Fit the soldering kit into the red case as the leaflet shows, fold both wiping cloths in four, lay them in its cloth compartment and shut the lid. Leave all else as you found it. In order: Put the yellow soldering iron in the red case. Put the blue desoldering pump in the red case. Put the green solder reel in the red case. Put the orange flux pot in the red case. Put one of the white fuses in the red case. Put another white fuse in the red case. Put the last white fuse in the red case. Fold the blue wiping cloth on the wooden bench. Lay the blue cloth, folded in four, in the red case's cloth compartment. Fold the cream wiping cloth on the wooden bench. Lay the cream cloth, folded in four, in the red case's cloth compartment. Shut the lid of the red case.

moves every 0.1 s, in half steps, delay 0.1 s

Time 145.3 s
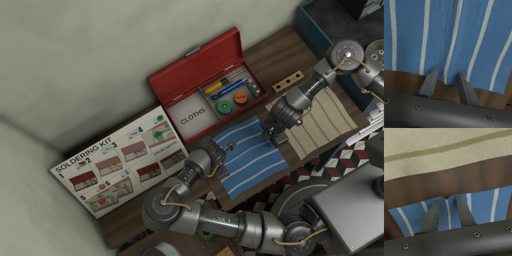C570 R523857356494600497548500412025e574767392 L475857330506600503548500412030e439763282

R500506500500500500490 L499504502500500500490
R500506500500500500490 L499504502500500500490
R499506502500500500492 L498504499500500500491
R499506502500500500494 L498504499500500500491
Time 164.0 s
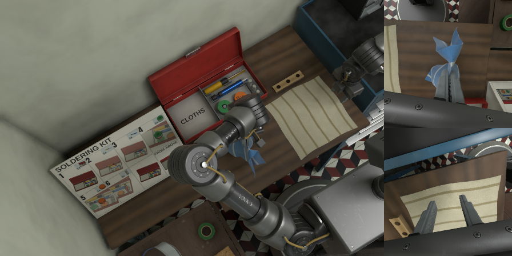C570 R588844394494600497548500412044e645754419 L500819341503598480405496469002e465729304

L503546454485500498500
L503546458485500498500e490524517
L503548458485500498500
L503550458485500498500
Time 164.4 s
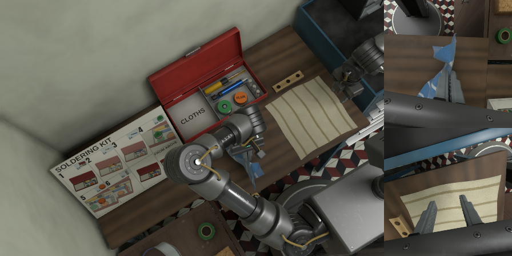C570 R587844394494600497548500412044e645753419 L501830330505595468405495469002e461737308

L504552461488500498500
L502552464489500499500
L502552464489500499500
L503552467489500499500
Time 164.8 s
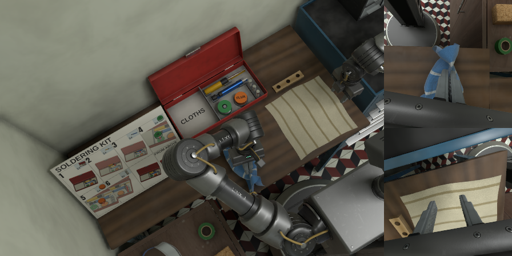C570 R587844394494600497548500412044e645753419 L501840322506592461405493470002e458744311

L503542474
L501528482496500500500e499518511
L500512491
hold
